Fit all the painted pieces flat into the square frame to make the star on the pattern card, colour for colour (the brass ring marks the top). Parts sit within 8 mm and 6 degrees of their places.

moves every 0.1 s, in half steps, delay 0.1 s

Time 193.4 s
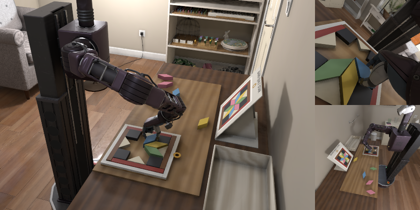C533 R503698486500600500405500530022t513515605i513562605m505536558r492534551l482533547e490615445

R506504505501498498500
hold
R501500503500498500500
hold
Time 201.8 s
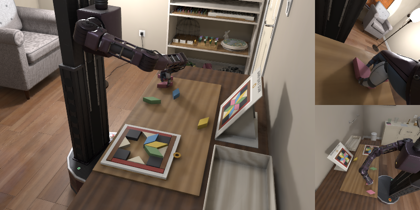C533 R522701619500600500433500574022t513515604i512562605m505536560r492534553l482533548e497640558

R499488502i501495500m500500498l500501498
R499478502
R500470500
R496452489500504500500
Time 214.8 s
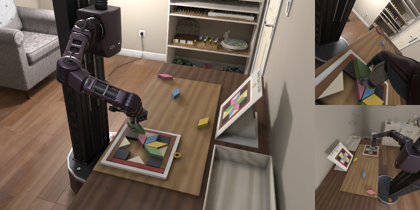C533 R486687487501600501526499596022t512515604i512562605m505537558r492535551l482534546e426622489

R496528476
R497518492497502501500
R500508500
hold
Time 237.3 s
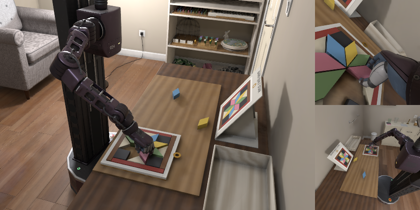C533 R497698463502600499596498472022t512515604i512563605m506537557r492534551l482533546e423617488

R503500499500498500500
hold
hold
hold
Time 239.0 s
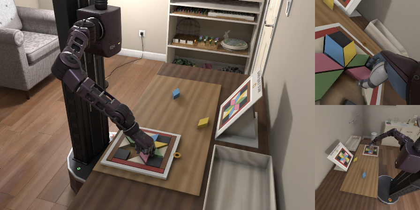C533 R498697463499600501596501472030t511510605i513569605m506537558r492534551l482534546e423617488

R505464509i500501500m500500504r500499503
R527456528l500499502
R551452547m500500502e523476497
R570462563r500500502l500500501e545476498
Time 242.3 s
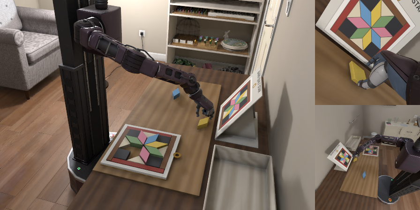C533 R566694524499600500595500468032t512509605i513570605m506537562r492534556l482533550e484623517

R499526502
R499518502t501504500i500495500
R498510504
R498508504i500495500
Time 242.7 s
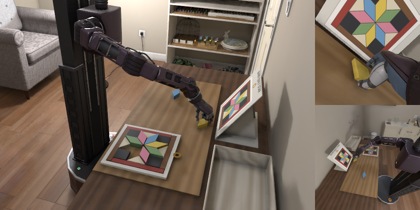C533 R566700524499600500595501468029t512510605i513567605m506537562r492534556l482533550e484627519

Rt500504500i500495500
Rt500504500i500495500
Rt500504500i500495500
Rt500502500i500498500
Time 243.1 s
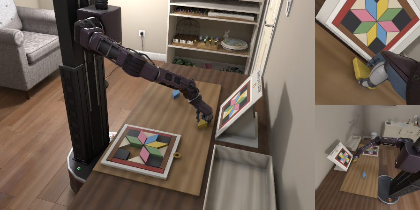C533 R566701524499600500595501468023t513514605i513562605m506537561r492534555l482533549e485627519

Rt500504499i500496499m500500499r499500498l501500499
Rm500500497l501500498
Rt500506499i500494499r500500497
R499494502m500500497l500500498
R499486502r500501498
R499476502l500501499
R499468502
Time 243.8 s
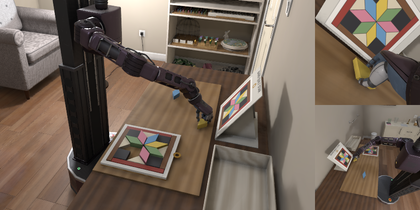C533 R566699524499600500595501468022t513514604i512562605m506537558r492534552l482533547e484626518

R490452498498502499500
R473428488498506499500e474446460
R447424472500514500500e453436444
R420444455500520500500e433448434
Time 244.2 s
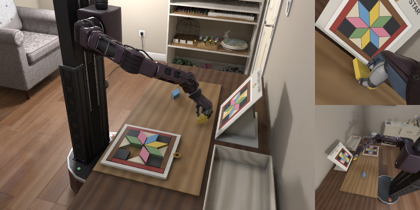C533 R563688522500600499594499466022t513514604i512562605m506537558r492534552l482534547e479617511

R402472445500524500500e422472434
R397490442500526500500e418484439
R395500441501528503500
R397500442501528503500
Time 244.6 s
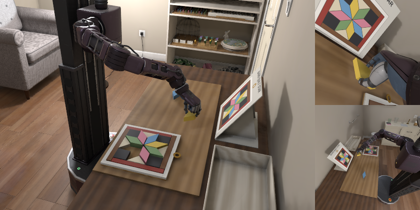C533 R544683511501600499587499450022t513514604i512562605m506537558r492534552l482534547e463613498

R395500441499528502500
R395500441499526502500e412494467
R395500441499526502500
R398500440499528502500
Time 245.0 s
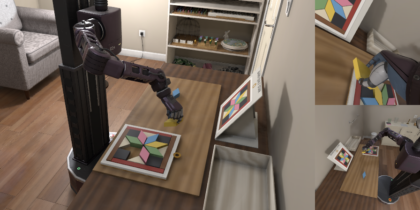C533 R523683498500600499576499435022t513514604i512562605m506537558r492534552l482534547e444612490

R395502441499528502500
R395500441499526502500
R397502442500526500500e405500496
R399508443500528500500
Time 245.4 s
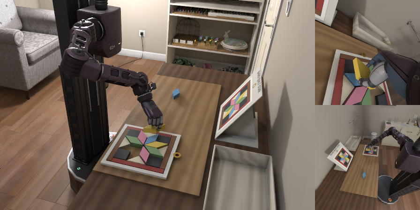C533 R502683485500600499562499422022t513514604i512562605m506537558r492534552l482534547e424613488

R409516448499524502500
R429528459499518502500
R453532472499512502500
R475528487499508502500
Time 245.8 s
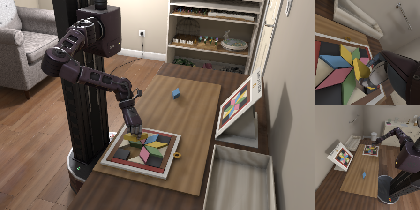C533 R485688475499600499549499413022t513514604i512562605m506537558r492534552l482534547e412614489

R491518496
hold
hold
hold
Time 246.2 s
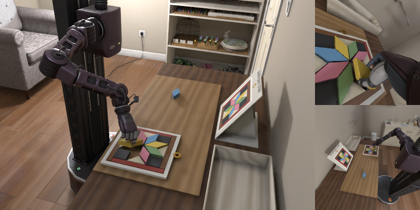C533 R483691474499600499547499412022t513514604i512562605m506537558r492534552l482534547e412615489

hold
hold
hold
R503498503t499505499i501494499m500500499r500500499l500500499
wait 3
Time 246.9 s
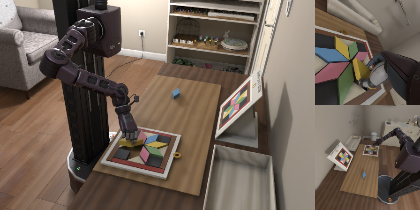C533 R483691474499600499547499412022t512514604i512561605m506537557r492534551l482534546e413615489

R500502500499500497500
R499508502499502497500
R499520502
R499530502
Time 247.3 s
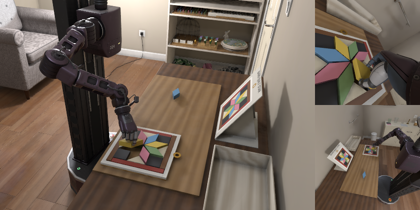C533 R483693474500600498547499411022t511514604i512561605m506537557r492534551l482534546e413616489

R500528500
R501520503
R501512503
R499510502t502505500
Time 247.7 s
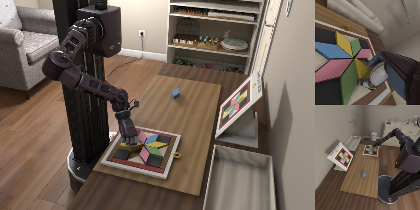C533 R483698474500600498546499411022t511514604i512561605m506537557r492534551l482534546e415617489

R498506504
R498502505
R498500505
hold
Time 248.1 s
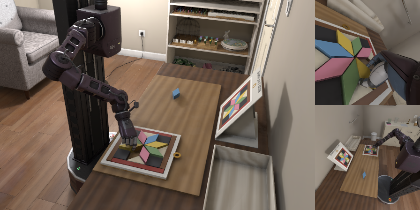C533 R483698474500600498547499411022t513514604i512561605m506537557r492534551l482534546e415618489

hold
R499502502497500501500
R497502503t500504500i501496500
Rt499501500i500499500
Rt500498500i500501500
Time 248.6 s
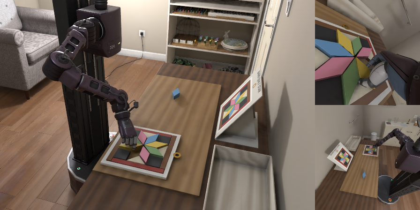C533 R483698475500600497547498412022t513515605i513562605m506537557r492534551l482534546e415618489

Rt500496500i500502500
R499502502t499495500i500502500
hold
hold
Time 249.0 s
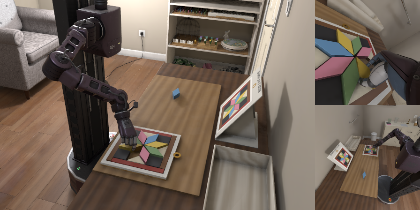C533 R482698475499600497546498411024t514514604i513565606m506537557r492534551l482534546e415618489

Rt499495500
R499500502
R499490502t499495500
R499478502t499493500i500504500m500500501r500500501l500500501
R501468503t500498500m500500503r500500502l500499502
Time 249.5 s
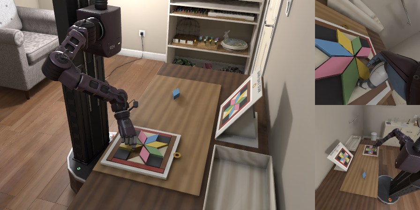C533 R482697475499600497546498411031t512508604i512566606m506537557r492534551l482534546e414617489

R507464510t500501500m500500504r500499502
R527458532500496500500m500500504r500499502l501499502e511482496
R548452559500492500500r500500502
R563462579500492500500r500500502l501500501
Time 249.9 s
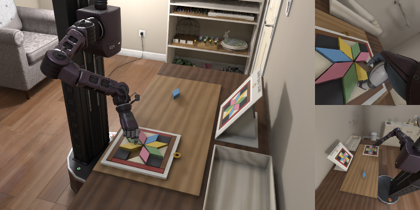C533 R487688480500600497549498413031t513509604i512569606m506537562r492533554l482532548e416614489

R565480589500492500500l500500501
R566492592500490500500r500500501l500500501
R564498595502490501500l500500501e592504505
R564500597502490501500e601498511
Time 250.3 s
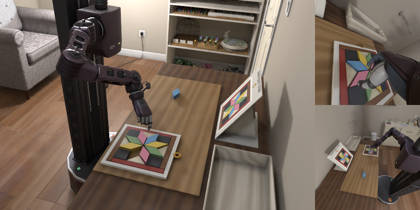C533 R500686499500600498554498416031t513509604i512569606m506537562r492534555l482532549e433615489

R562500601500490500500e610486519
R558500599500490500500e618474531
R556498600502490501500
R553500601502490501500
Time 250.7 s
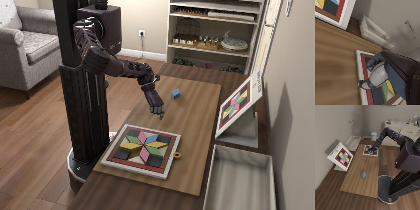C533 R512686519500600498560498420031t513509604i512569606m506537562r492534555l482533550e456612495

R549500604502490501500
R548500603500490500500e629424594
R545498604500490500500e621418606
R543496603500492500500e592450597
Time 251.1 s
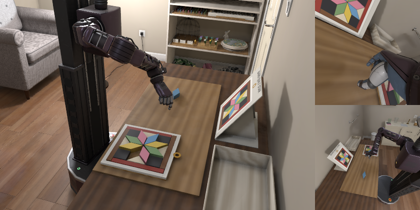C533 R522686539500600498565499424031t513509604i512569606m506537562r492534555l482533550e480602511

R539498608502490501500e568492582
R537498607500490500500e560508580
R536500609500490500500e553508581
R534500610503490499500e548504588
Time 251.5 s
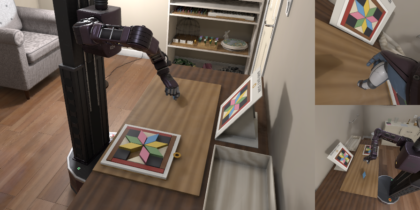C533 R530686561500600499570499429031t513509604i512569606m506537562r492534555l482533550e492602529

R531500611503490499500e539518579
R526504611500490500500e532540570
R524512607500490500500e529542577
R519520590503492499500
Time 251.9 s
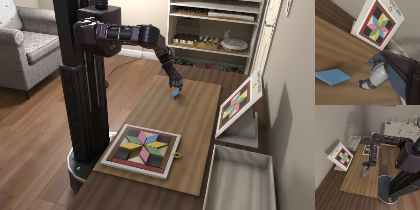C533 R535687583499600499575500434031t513509604i512569606m506537562r492534555l482533550e500607545

R512528569503494499500
R508526541
R502522519
R499512506
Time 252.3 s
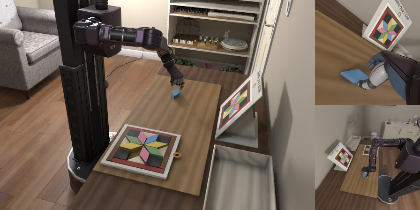C533 R537692593499600500576500436031t513509604i512569606m506537562r492534555l482533550e501613553

hold
hold
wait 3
R496500498
hold
